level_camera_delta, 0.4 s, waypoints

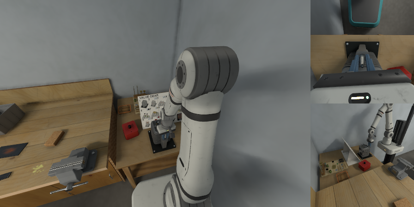R 69 631 399, 0 100 0, -94 0 -34, 20. Base. Camera 785, 0 64 77, 100 0 0

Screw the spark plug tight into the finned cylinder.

R500499499500500500510 B500500500
